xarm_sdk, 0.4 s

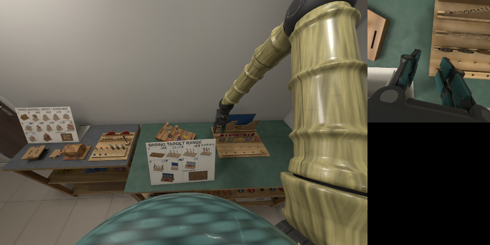R 709 -309 984, 0 0 -100, -26 -97 0, 42. Base. Camera 131 -6 1665, 70 -5 -71, -8 -100 0
arm.set_servo_cartesian([708.7, -309.1, 983.8, -179.9, -0.3, -14.8])
arm.set_gripper_position(321)
base.move(0.0, 0.0, 0.0)

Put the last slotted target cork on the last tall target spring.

arm.set_servo_cartesian([691.6, -411.1, 969.4, -180.1, -0.2, -12.0])
